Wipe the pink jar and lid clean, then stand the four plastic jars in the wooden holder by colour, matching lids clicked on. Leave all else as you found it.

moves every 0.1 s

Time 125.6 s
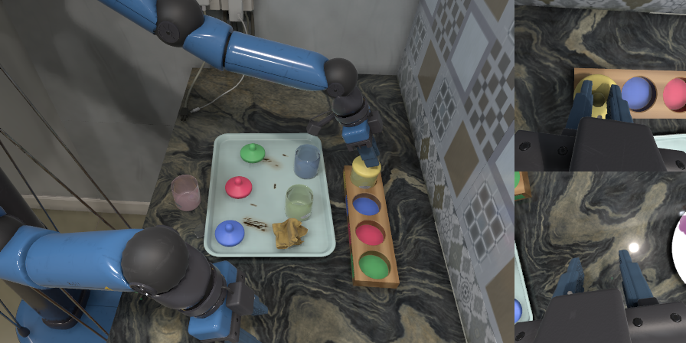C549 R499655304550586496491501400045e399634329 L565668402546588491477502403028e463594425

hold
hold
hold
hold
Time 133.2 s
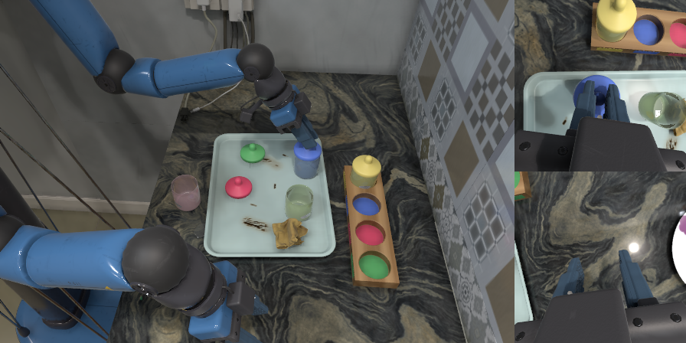C549 R499655304550586496491501400045e399634329 L531663412554583489480500402016e422629435

L504502506
L500503501
L499505499
L499508500
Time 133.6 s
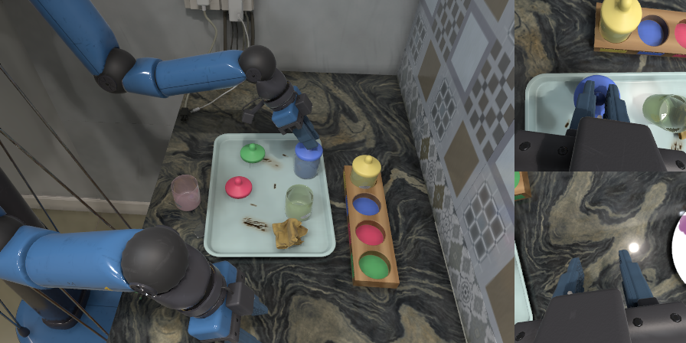C549 R499655303550586496491501400045e399634329 L532665413555583489480500402016e423629436

L500511500
L500512500
L499513500
L498516500500500501500
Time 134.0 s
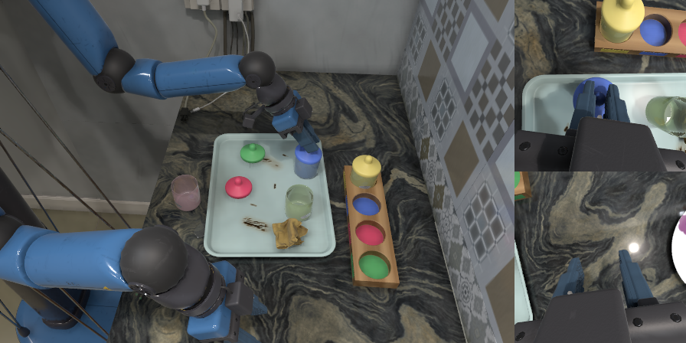C549 R498655303550586496491501400045e399634329 L532668413556582489480500402016e422629436

L497516500
hold
hold
hold
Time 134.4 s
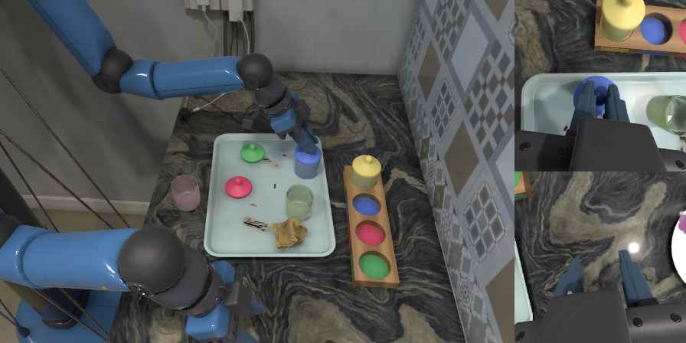C549 R498655304550586496491501400045e399634329 L532668413557582489480500402016e422629436

L500509500
L499502500
L500491500
L501478500
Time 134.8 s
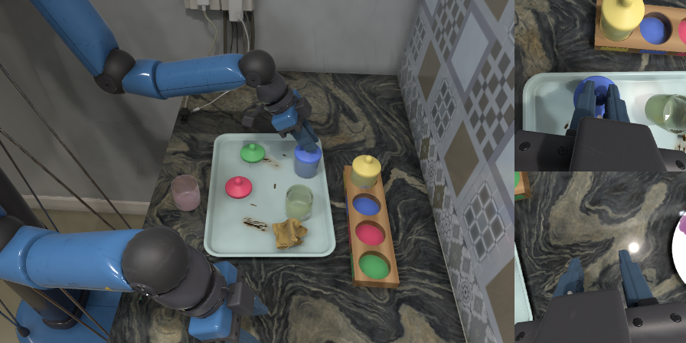C549 R499655303550586496491501400045e399634329 L532665413555583489480500402016e422629436

L502463498500501500500
L503455495500502500500
L506450493500502500500
L509449491500502500500
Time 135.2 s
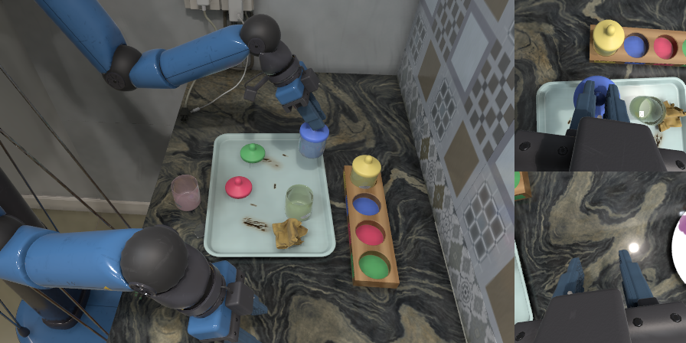C549 R499655304550586496491501400045e399634329 L534645411555583488478500403016e428627434

L517457485500502500500
L525469477500503500500
L532482470500503500500
L537492465500502500500
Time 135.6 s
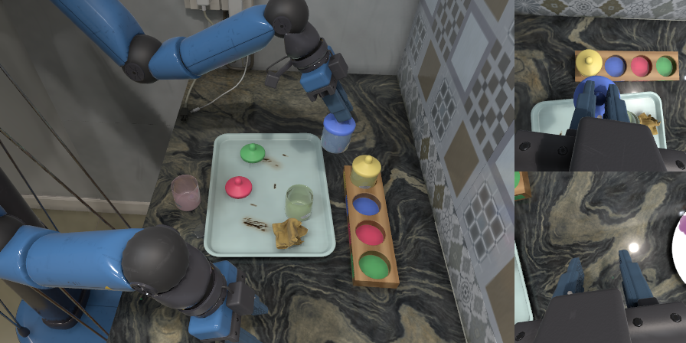C549 R499655304550586496491500400045e399634329 L546633399554583486474500404016e442617428

L538501463500502500500
L536509465500503500500
L528525474500503499500
L519540483499503499500
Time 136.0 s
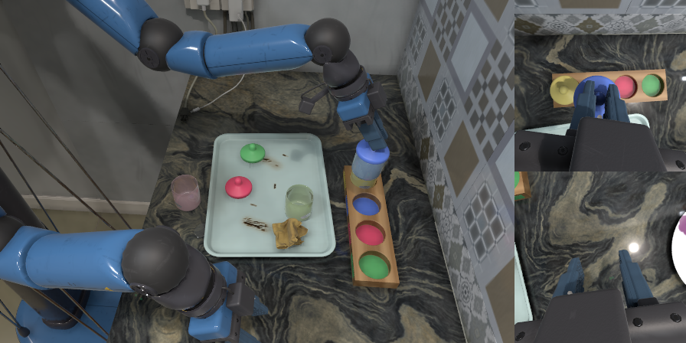C549 R499655303550586496491501400045e399634329 L560641385553583484470500405016e454605421

L512548489499502499500
L508547492500502499500
L503534496
L501518499
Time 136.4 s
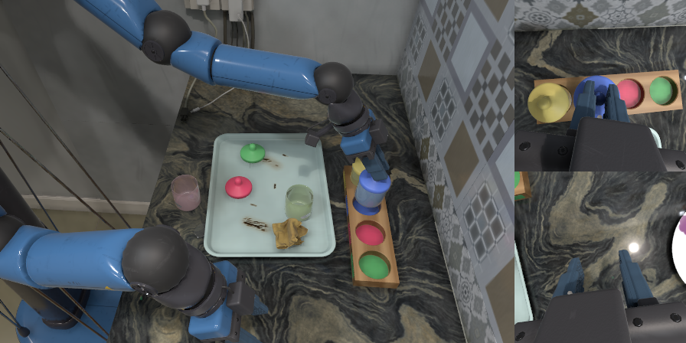C549 R499655304550586496491501400045e399634329 L563658382553583482468500405016e457600419

L499508500
hold
hold
hold
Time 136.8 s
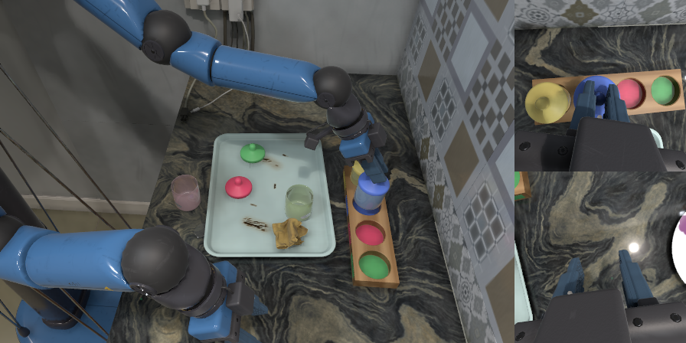C549 R499655304550586496491501400045e399634329 L563659382553583482468500405016e457600419

L500502501499500499500
L500505500
L500509500499500499500
L500511500499500498500
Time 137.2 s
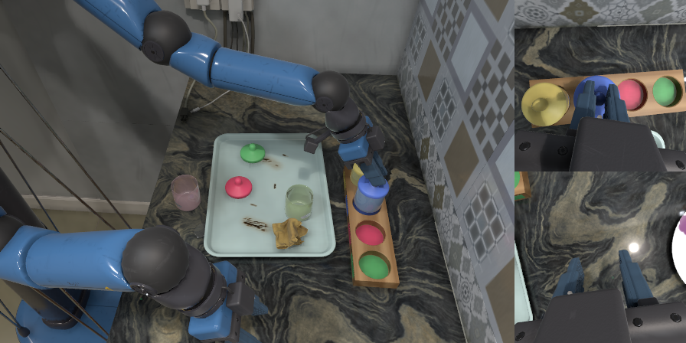C549 R499655303550586496491501400045e399634329 L563662382554582481468499405016e457600419

L499513501
L499513500
L500509500
L500505500
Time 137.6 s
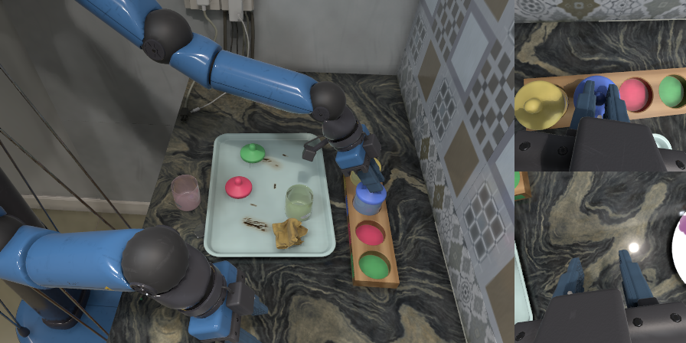C549 R499655304550586496491501400045e399634329 L563667383555581481468499405016e457599419

L500502500
hold
hold
R499501510500498501487 L500501500500500500516
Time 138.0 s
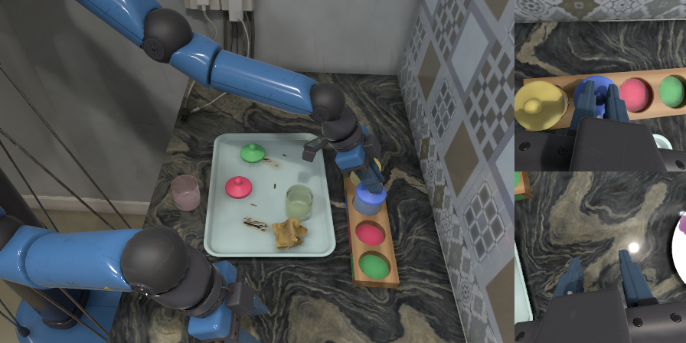C549 R499655304550586496492501400045e399634329 L563667383555581481468500405016e458599419

R499503523500496501500
R498505540500493501500
R496507554500491501500 L499499501
R496507561500489501500 L496494502
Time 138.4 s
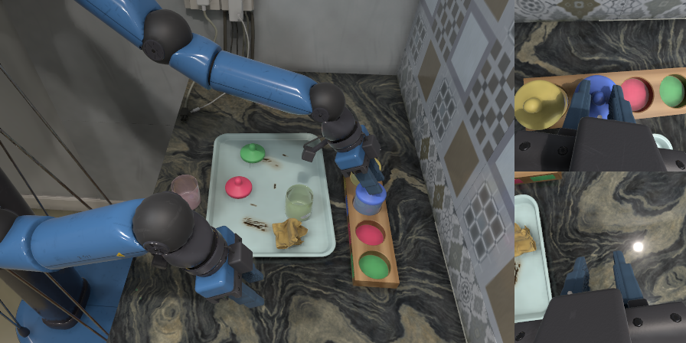C549 R498657324549587502503500400032e396634332 L563667383555581481468500405031e457600419

R496508563500488501500 L493488503
R495508563500489501500 L485483509
R495507564500489501500 L478479518500499501500
R495507564501488500500 L470484534500497502500
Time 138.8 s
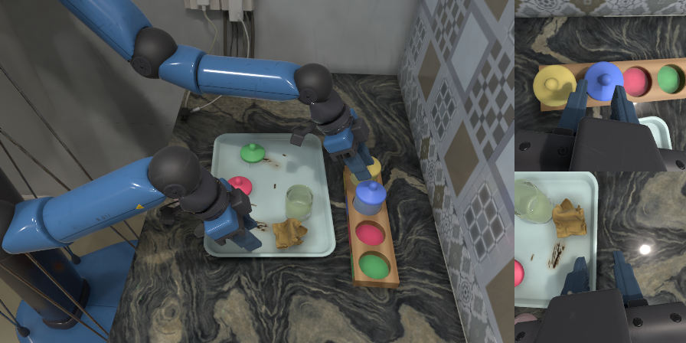C549 R497661352546588509520499402032e394635337 L555659389555582481469499405032e449610423

R495507563501488500500 L465492549500495502500
R496507564501488500500 L462497555501494502500
R496507564501488500500 L463498555501494503500
R496508564501489500500 L463498555501494503500
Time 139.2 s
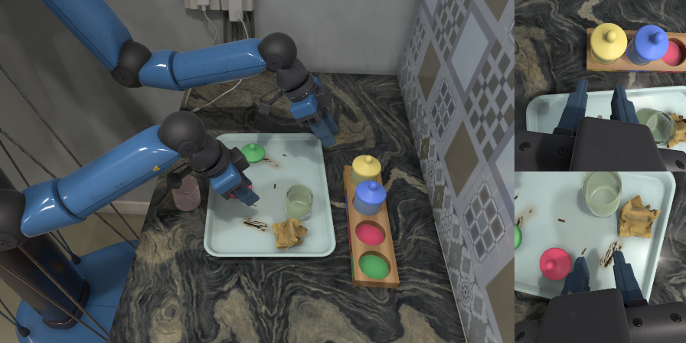C549 R495665380544588518537500407032e397634342 L539657413553584487477499403032e433624434

R496507563501489499500 L463497555501494502500
R496507563501488499500 L462497555501495502500
R496507563501488499500 L462497554501494503500
R496507562502489499500 L463498554501494503500
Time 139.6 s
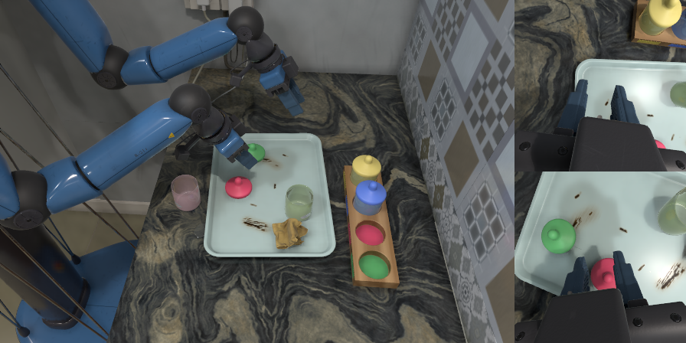C549 R494668408541587526553500415032e402632350 L522655437551585492486499401032e418631442

R496506558502489499500 L465498552501495502500
R497504545501491499500 L473498540501496502500
R498502529501495499500 L483499526501497502500
R500501513501498500500 L492500513501498501500
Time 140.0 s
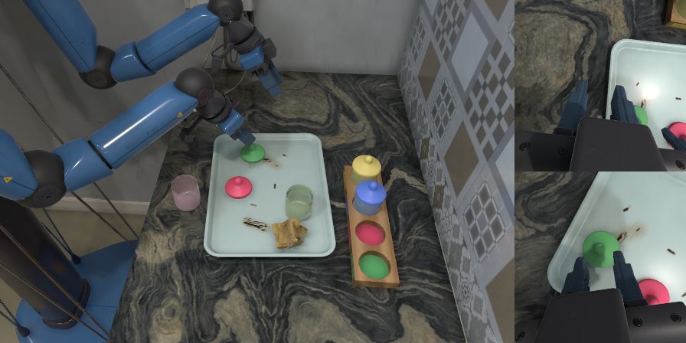C549 R493670426540587531561500421032e407629358 L512655453550587495491500400032e410634445

hold
hold
hold
R502504502
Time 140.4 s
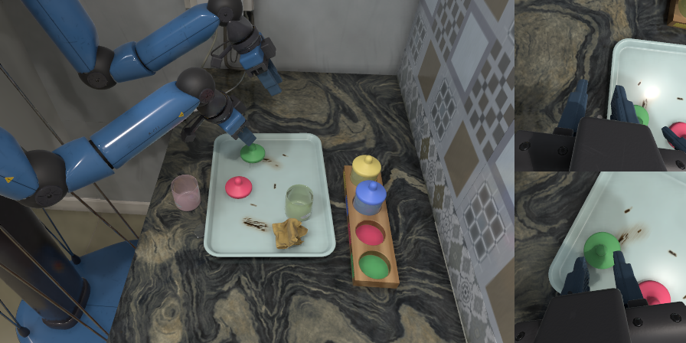C549 R493670426539587531562501421032e408628358 L512655453550587496491500400032e410634445

R504509504
R507515506
R509520507
R508519507
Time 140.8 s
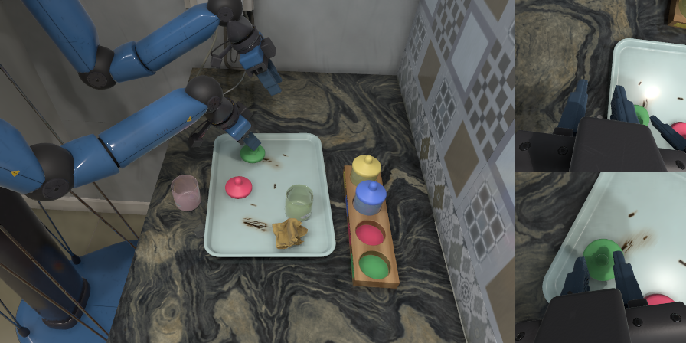C549 R496678428539587531562501421032e410627360 L512655453550587496491500400032e410634445

R506515505
R504509504
R502506502
hold
